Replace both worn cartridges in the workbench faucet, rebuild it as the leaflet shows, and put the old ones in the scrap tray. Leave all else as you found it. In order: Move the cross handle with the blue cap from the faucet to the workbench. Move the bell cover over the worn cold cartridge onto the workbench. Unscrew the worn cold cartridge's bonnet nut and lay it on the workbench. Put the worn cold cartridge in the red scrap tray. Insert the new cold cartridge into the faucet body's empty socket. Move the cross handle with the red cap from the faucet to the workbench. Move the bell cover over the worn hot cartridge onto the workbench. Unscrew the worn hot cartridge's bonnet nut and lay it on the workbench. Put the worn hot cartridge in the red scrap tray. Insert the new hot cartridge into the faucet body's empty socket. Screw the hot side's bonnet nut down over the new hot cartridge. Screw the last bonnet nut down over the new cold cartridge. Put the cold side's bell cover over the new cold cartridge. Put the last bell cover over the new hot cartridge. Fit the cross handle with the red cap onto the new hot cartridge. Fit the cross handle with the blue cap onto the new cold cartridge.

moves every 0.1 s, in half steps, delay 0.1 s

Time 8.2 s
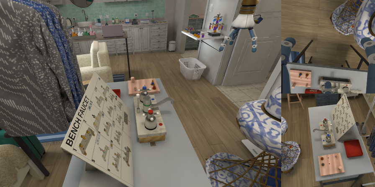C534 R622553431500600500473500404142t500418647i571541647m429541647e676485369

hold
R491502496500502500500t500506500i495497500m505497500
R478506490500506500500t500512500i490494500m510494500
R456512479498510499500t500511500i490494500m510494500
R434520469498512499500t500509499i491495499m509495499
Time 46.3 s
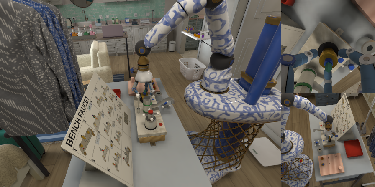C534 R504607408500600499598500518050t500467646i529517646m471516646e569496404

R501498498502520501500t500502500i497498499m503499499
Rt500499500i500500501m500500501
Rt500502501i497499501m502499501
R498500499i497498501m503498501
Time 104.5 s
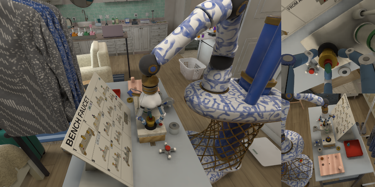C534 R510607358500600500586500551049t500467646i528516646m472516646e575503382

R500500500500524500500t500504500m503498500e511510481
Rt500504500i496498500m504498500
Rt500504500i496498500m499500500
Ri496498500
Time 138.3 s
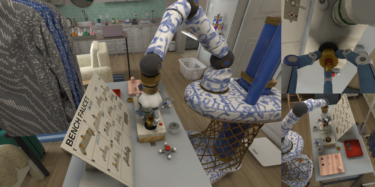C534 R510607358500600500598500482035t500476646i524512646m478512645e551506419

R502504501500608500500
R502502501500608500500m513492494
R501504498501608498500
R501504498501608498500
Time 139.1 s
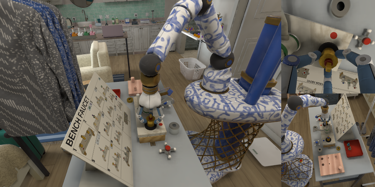C534 R510607358500600500487500401035t500475646i523512646m478512645e558501408

R501504498500608500500
R501504498500608500500
R500504497500608500500
R500504497500608500500
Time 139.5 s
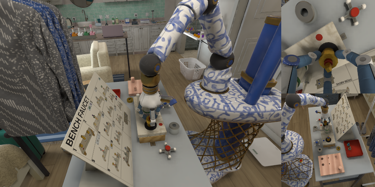C534 R510607358500600500414500449035t500475646i523512646m478512645e562500403

R498504499500608500500
R498504499500608500500
R498504499500608503500
R498504499500610503500
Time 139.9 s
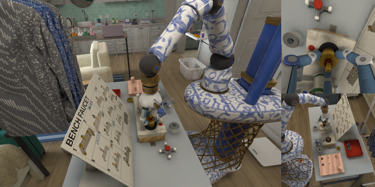C534 R510607358501600500404501526035t500475646i523512645m477512645e565500399

R498504499500610500500
R498504499500608500500
R498504499500608500500
R497504500500608500500
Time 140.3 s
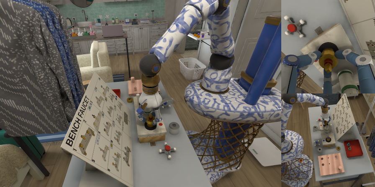C534 R510607358500600500453500588035t500475646i522513645m477512645e568500394

R499504502502608501500
R499504502502608501500
R499504502500608500500
R499504502501608498500
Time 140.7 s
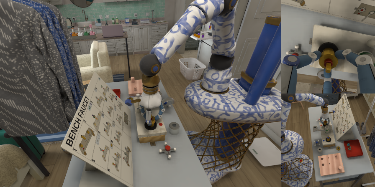C534 R510607358500600500532501595035t500475646i522513645m477512645e571501390

R500504500501604498500
R500504500503594500500t500513495i487491495
R500506503503580500500e523518453
R500506503501570498500e541536421
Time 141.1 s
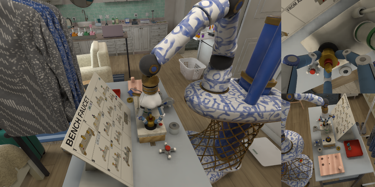C534 R510607358500600500587500549035t500476646i522513646m477512645e574502385

R499504502500542500500e534534434
hold
R500504503500504500500
hold
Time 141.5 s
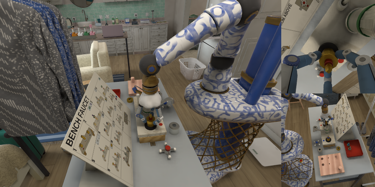C534 R510607358500600500596500526035t500476646i522513646m477512645e580507374

Ri487490494
R500500500500500500500
hold
hold
hold
R500500500
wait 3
Ri487490494m514493495
R500502500500498500500t500506498i494495498m507497498
R502506501500494500500t500499500i500500501m500499500e501508491
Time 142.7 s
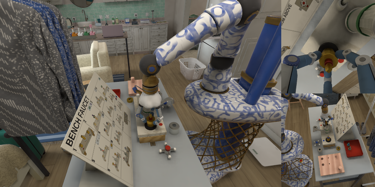C534 R510607358500600500597500526035t500476646i523513646m477512646e580507374

R502506501501494498500i501500500m499500500e504510488
R500504500501494498500t500498500i502501500m499501500e502508490
R499502502500488500500t500499500m498502500e500502497
R500500503500476500500t500497500i503502500m497502500
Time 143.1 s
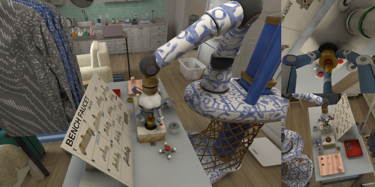C534 R510608358500600500595500531039t500473646i524514647m475513646e581509372

R500498500500444500500t500497500i503502500m497502500
R500498500498412499500m499501500
R500498500498396499500t500497500i502501500m499501500
R500498500499394502500m499501500
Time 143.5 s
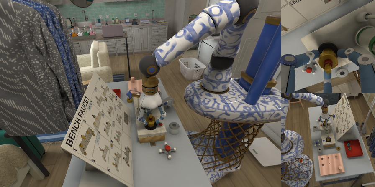C534 R510608358501600500568499573045t500470646i527516647m473515646e579507375

R500500500499396502500t500498500
R500500500500396500500t500498501m499501501
R500498500498394499500
R500498500498394499500
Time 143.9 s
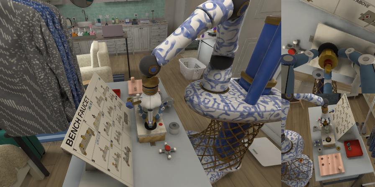C534 R510608358500600500495500600049t500467646i528516647m471516647e576503381

R502500501500396500500
R500500500500394500500
R500500500498394499500
R500498500498394499500
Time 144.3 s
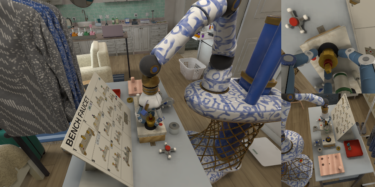C534 R510608358500600500424500566050t500467647i528516647m471516647e572501387

R500498500500396500500
R500500500500394500500
R499500502498394499500
R499500502498396499500
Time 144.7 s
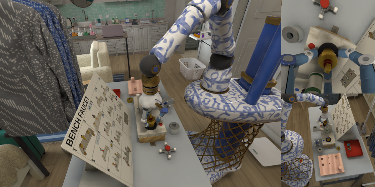C534 R510608358500600500400500491050t500467647i528516647m471516647e569500392

R500500500500396500500
R501500498500394500500
R502498501498394499500
R502498501498396499500
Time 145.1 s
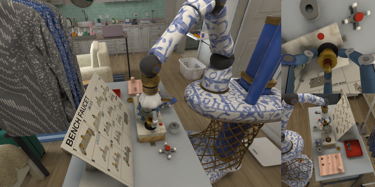C534 R510608358500600500437500422050t500467647i528516647m471516647e566500397

R500500500500394500500
R500500500500396500500
R500500500500394500500
R500500500500394500500e490502515
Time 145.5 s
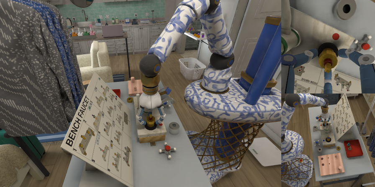C534 R510608358500600500512500401050t500467647i528516647m471516647e563500402

R500500500500394500500
R500500500500394500500
R500500500498394499500
R500500500498396499500
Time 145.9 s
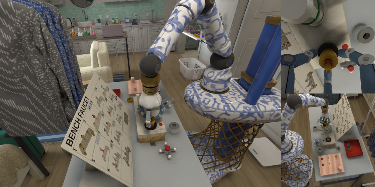C534 R510608358500600500580500440050t500467647i528516647m471516647e560501406

R500498500500396500500
R502500501500396500500
R502500501500396500500
R500500500500394500500
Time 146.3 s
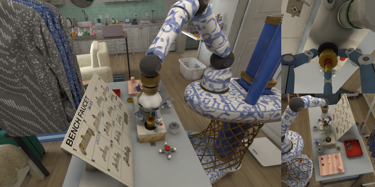C534 R510608358500600500599500516050t500467647i528516647m471516647e556502411

R500500500500394500500
R500500500498402499500t500504500i498499500m503499500e465524544
R500498500498438499500t500506500i496498500m505497500e466524542
R499498502500474500500t500506500i496498500m505497500e480516525
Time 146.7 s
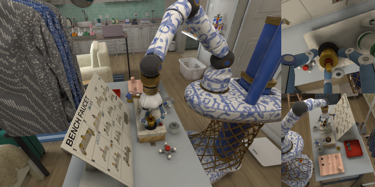C534 R510608358500600500562500578047t500469647i527516647m472516647e551506417

Rt500506500i496498500m505497500
Ri496498500m504498500
Rt500503499i497499499m503498499
Rt500507497i491495497m509495496
Rt500512495i486492494m515492493
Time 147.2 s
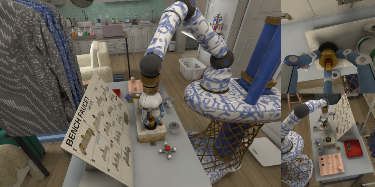C534 R510607358500600500557500582037t500474647i524514647m477513647e548508421

Rt500513495i484491493m517491492
hold
R499500502t500512495i485491493
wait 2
R502500501500546500500
R502500501500592500500
R502500501500606500500
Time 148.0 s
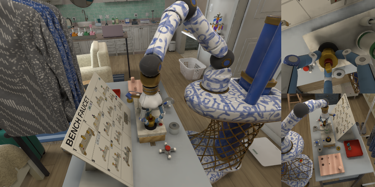C534 R510608358500600500575500566034t500475646i523512646m479512646e549507420

R499500502500606500500
R500500503500608500500
R502500501502608501500
R502500501502608501500
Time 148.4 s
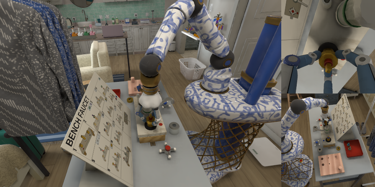C534 R510608358500600500600500490034t500475646i522512646m479512646e553504415

R502502501500608500500
R502500501500608500500m515491493
R502500501500608500500
R502502501500606500500
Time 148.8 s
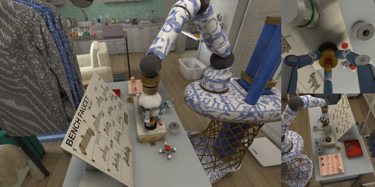C534 R510608358500600500561500420034t500475646i522512646m479512646e557502410

R502500501501606498500
R500500500501608498500
R500502500500608500500
R502500501500608500500
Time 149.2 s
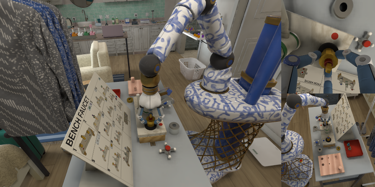C534 R510608358500600500483500401034t500475646i522512646m478512646e561501405

R500500500500606500500
R501502498502608501500
R500500500500608500500
R500500500500608500500
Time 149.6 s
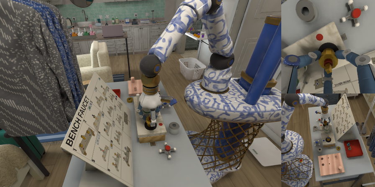C534 R510608358500600500422500437034t500475646i522512646m478512646e564500400

R500502500500608500500
R500502500500608500500
R500500500500608500500
R500502500501608498500
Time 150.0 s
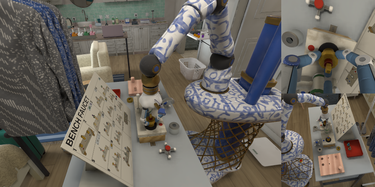C534 R510608358500600500403500524034t500475646i522512646m478512646e567500396

R500502500501608498500
R500502500502606501500
R500502500502608501500
R499502502500608500500i485493493m515490493
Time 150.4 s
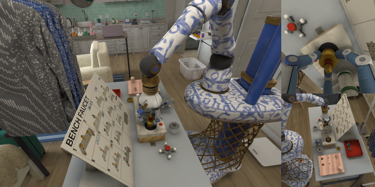C534 R510608358500600500451500587034t500475646i522512646m479512646e570501391

R499502502500608500500
R499502502502608501500
R499502502503608500500e517510468
R499502502501608498500
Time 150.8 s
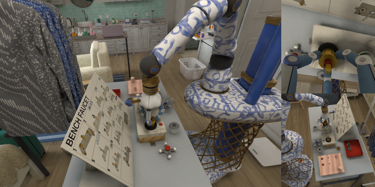C534 R510608358500600500521500598034t500475646i522513646m478511646e573502386

R499502502500608500500
R500502503502604501500
R500504503503600500500e528528446
R499502502501564498500e527528448
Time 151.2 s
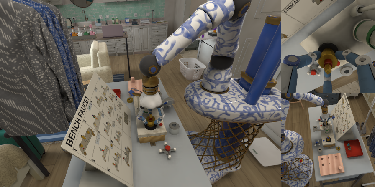C534 R510608358500600500590500544034t500475646i521513645m477511646e576504380

R500500500500522500500t500513495i487491495
hold
hold
Rt500507497i492495496m509495496
R500502503500496500500t500501500i499500500m501500500e504508491
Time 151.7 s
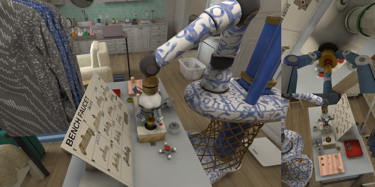C534 R510608358500600500597500526034t500475646i522513646m478511646e580507374

R500502503500494500500t500499500i501501500m499500500e506510487
R500502500502492501500t500499500i502501500m499501500e504508491
R499502502500486500500t500498500i502501500m499501500e500502497
R500500500500476500500t500498500i502501500m499502500
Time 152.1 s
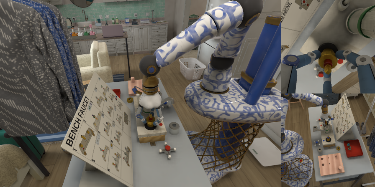C534 R510608358500600500596500530038t500473646i523514646m475512647e581508372

R500500500500444500500t500494500i505502500m496504500
R500500500500410500500i504502500m496504500
R502500501500398500500m497503500
R500498500500396500500
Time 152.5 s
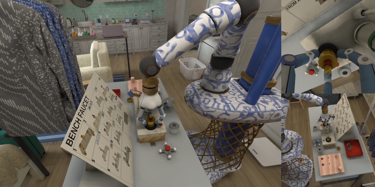C534 R510608358500600500581500558045t500469647i526515646m473514647e579507375

R500498500500394500500
R500498500498394499500
R502500501498396499500
R500500500497396500500
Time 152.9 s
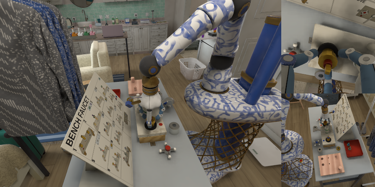C534 R510608358500600500505500600050t500467647i528516646m471517647e576504381

R500500500500394500500
R500498500500396500500
R500498500498394499500
R500500500498394499500
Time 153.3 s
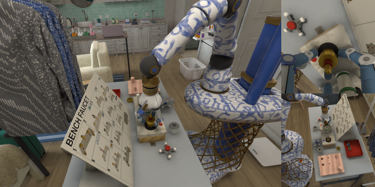C534 R510608358500600500432500573050t500467647i528516646m471517647e572502387

R500500500500394500500
R500500500500394500500
R499498502498394499500
R500498500498396499500
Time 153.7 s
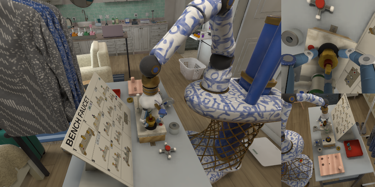C534 R510608358500600500400500501050t500467647i528516646m471517647e569501392

R500500500500396500500
R502500501500394500500
R500500500500396500500
R500500500500394500500
